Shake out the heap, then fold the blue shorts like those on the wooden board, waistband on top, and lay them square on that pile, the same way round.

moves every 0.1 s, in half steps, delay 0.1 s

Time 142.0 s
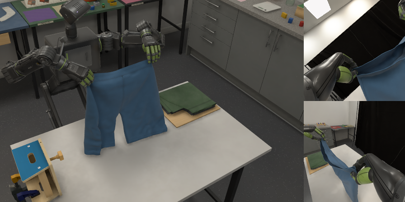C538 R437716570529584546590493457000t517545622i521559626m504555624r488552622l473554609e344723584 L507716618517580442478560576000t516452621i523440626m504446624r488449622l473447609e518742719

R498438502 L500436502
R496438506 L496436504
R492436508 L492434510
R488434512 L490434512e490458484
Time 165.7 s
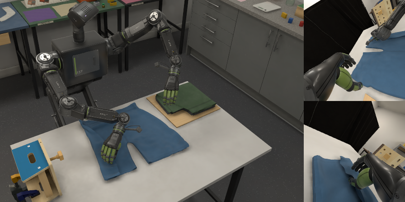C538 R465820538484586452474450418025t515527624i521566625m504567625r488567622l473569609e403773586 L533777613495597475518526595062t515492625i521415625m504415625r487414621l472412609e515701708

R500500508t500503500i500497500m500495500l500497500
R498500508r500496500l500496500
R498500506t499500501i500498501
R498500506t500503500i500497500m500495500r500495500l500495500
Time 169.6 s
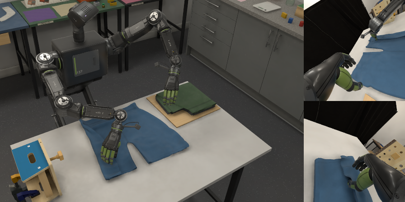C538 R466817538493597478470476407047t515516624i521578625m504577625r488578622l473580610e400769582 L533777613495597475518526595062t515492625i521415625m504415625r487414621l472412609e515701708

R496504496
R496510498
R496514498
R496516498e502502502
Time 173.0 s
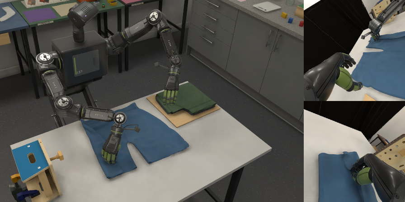C538 R466823540495599487470486406000t516546620i521559624m504556623r488556622l472558610e400771583 L533777613495597474518526595062t515492625i521415625m504415625r487414621l472412609e515701708

Ri500484494m500495498r500499500l500498500
Rt503520490r500498500
Rt503521490i499484494m500494498
hold
R498496500m501495498l500499500
R496480498t502521489i498482493m501494498r500499500l500498500
R492464494502500498500
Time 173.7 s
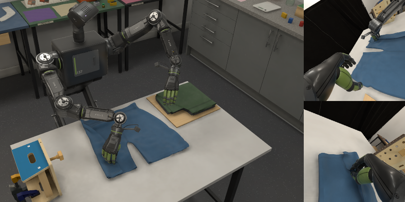C538 R466823540495599487470486406000t516546622i523559625m504554624r488553622l472555610e400771583 L533777613495597475518526595062t515492625i521415625m504415625r487414621l472412609e515701708

R488456488504500498500t502521489r500499500
R484458487t502522489r500499500
R482464487502500498500
R480470485504500498500
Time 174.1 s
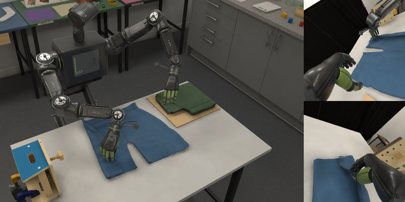C538 R465815538496599489470488405000t517546622i524558626m504554624r488552622l472553610e397768580 L533777613495597475518526595062t515492625i521415625m504415625r487414621l472412609e515701708

R475472483i496482493m500494497r500499500l500499500
R471474479504500498500e476482485
R467478477506500498500
R465480475506500498500
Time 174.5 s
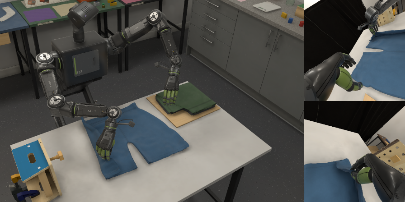C538 R460809535497600491470491405000t515546622i522558626m504554624r488551622l472553610e392765577 L533777613495597475518526595062t515492625i521415625m504415625r487414621l472412609e515701708

R463486475506500498500i499481492
R463490475506500498500t504523488
R463498477506500498500
R463506477508500498500m501494497
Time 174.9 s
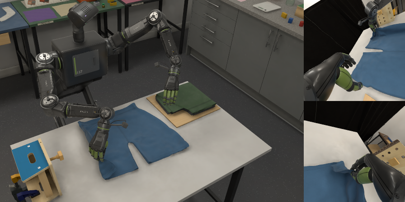C538 R452806529499600496469496405000t516546622i523558626m503554624r488551622l472553610e385763574 L533777613495597475518526595062t515492625i521415625m504415625r487414621l472412609e515701708

R463516477508500498500
R465522477506500498500
R467522479506500498500
R473520483506500498500
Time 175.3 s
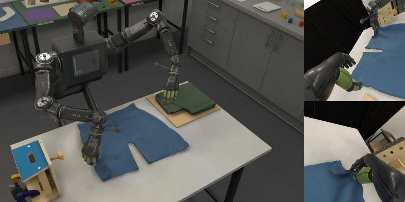C538 R445810524500600502469502405000t516547622i524558626m504554624r488551622l472553610e379765573 L533777613495597475518526595062t515492625i521415625m504415625r487414621l472412609e515701708

R478520487506500498500
R482516489504500498500
R482514491502500498500e488502498
R484516495502500498500e490502498
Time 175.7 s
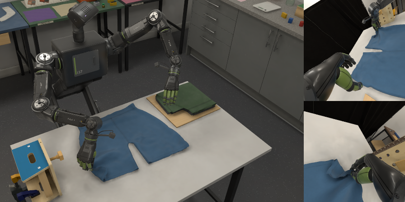C538 R440814521502600506470506405000t516547622i524558626m504554624r488551622l472553610e375767572 L533777613495597475518526595062t515492625i521415625m504415625r487414621l472412609e515701708

R488516496502500500500e496502500
R490514496502500500500
R494506498502500500500
hold
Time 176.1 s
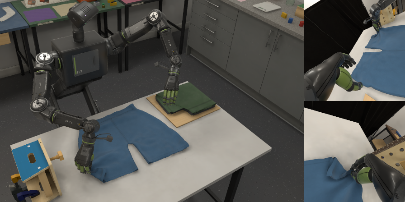C538 R438818520502600508470508405000t516547622i524558626m504554624r488551622l472553610e373767572 L533777613495597475518526595062t515492625i521415625m504415625r487414621l472412609e515700708

hold
hold
R498504500494500502500
R496508498488500504500
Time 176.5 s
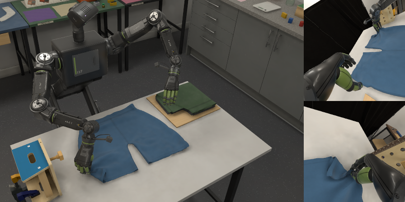C538 R438819519502600507470508405000t516547622i524558626m504554624r488551622l472553610e373767572 L533777613495597475518526595062t515492625i521415625m504415625r487414621l472412609e515701708

R496510498484500505500
R496506498484500503500t502522488
R496502498490500502500t501515493i496486495m501496499r500501500l500502500
R496500498496500502500t500499499i497496498m500502500r500506500l500505500
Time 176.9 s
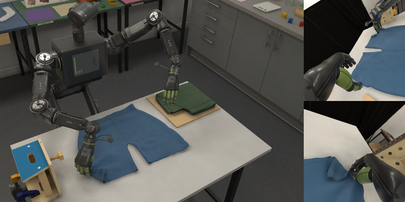C538 R437821519499600497470497405000t516547622i524558626m504554624r488551622l472553610e373769573 L533777613495597475518526595062t515492625i521415625m504415625r487414621l472412609e515701708

R498498498496500502500t499488502i498502499m500506501r500510500l500508500
R498498496t499486502i498503499m500507501r500509500l500507500
R496498496498500500500t500484503i499506500m500508501r500507500l500506500
R496498496496500500500t500490501i500506500m500506500r500506500l500507500
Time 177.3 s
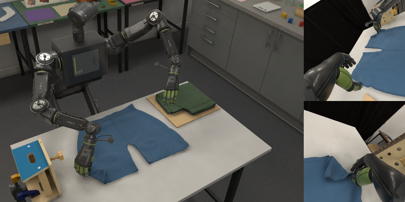C538 R437821518498600494470494405010t515535624i521560625m504560625r488560622l472561610e373769573 L533777613495597475518526595062t515492625i521415625m504415625r487414621l472412609e515701708

R496498498i500505500m500505500r500505500l500507500
R498498498498500500500t500497500i500505500m500505500r500505500l500507500
R498496498496500502500t500497500r500504500
R498496498t500495500i500505500m500505500r500506500l500506500
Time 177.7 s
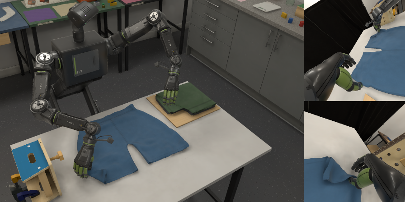C538 R437821517498600492470492405025t515527624i521567625m504567625r488567622l472569610e373769573 L532777613495597475518526595062t515492625i521415625m504415625r487414621l472412609e515701708

R498498498498500500500
R498498500496500500500t500495500i500505500m500505500r500505500l500505500
R496498500t500496500i500504500m500504500
R498494500496500500500t500495500i500505500m500505500r500504500l500504500
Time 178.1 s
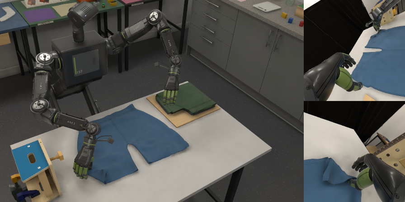C538 R437820516497599489470489405036t515522624i521572625m504572625r488573622l472575610e373769573 L533777613495597475518526595062t515492625i521415625m504415625r487414621l472412609e515701708

R500486504496498502500m500503500
R504478506494496502500t500496500i500504500m500503500r500504500l500504500
R508472508494496502500m500502500
R512466512494496502500t500497500i500502500m500502500r500503500l500503499
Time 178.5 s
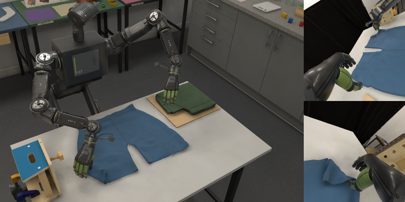C538 R437817517496599486472485405045t515517624i521577625m504577625r488577622l472579610e373769572 L532777613495597475518526595062t515492625i521415625m504415625r487414621l472412609e515701708

R516466513494494500500
R518472511494492500500i500502500m500502500l500502500
R522476513494492502500
R528476515494492502500t500498500m500502500r500502500l500501500
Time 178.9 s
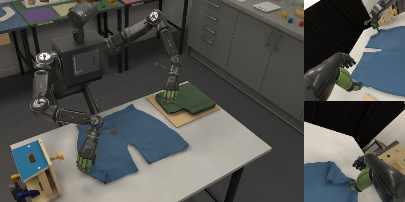C538 R441811519495598481477480405049t515515624i521579625m504579625r488579622l472582609e374767572 L532777613495597475518526595062t515492625i521415625m504415625r487414621l472412609e515701708

R533476517494492500500
R533478517494494500500e524486501
R520486509
hold
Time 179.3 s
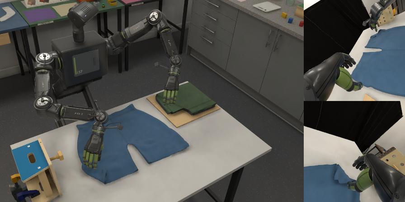C538 R449807522496597476482476405052t515513624i521580625m504580625r487581622l472583609e378764572 L533777613495597475518526595062t515492625i521415625m504415625r487414621l472412609e515701708

hold
R496500500500498500500
hold
R498500502500500500500t500501500m500499500r500499500l500499500
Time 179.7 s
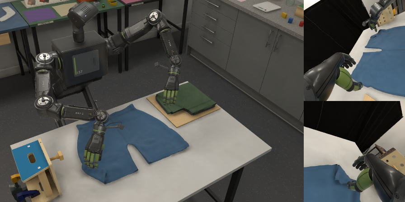C538 R449807522496597476482476405052t515513624i521580625m504580625r487581622l472583609e379764572 L533777613495597475518526595062t515492625i521415625m504415625r487414621l472412609e515701708

R510512502502506498500
R522524499506510498500r500498500
R524528499508510498500t501506500i500497500m500499500
R520526499508510498500t500501500i500500501r500498500l500498500
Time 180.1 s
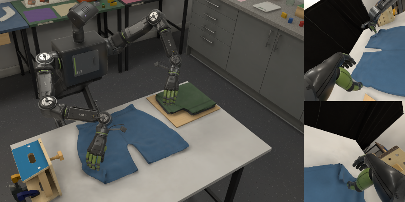C538 R452810522495598480477479405051t515514624i521580625m504579625r488580622l472582609e383765574 L533777613495597475518526595062t515492625i521415625m504415625r487414621l472412609e515701708

R514524500506510498500t501506499i500497500m500498499
R510522500506510498500t500499500i500499500m500499500
R504522500i500499500
R500520500
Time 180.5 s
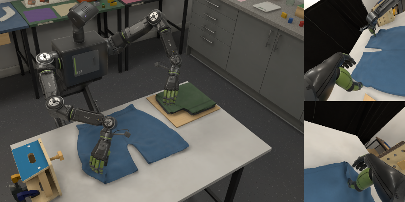C538 R455815522495599484471484406044t515518624i521577625m504578625r488578622l472580609e391767577 L533777613495597475518526595062t515492625i521415625m504415625r487414621l472412609e515701708

R498518498500500500500
R498516498
R496516500
R496514500i500499500r500497500l500498500
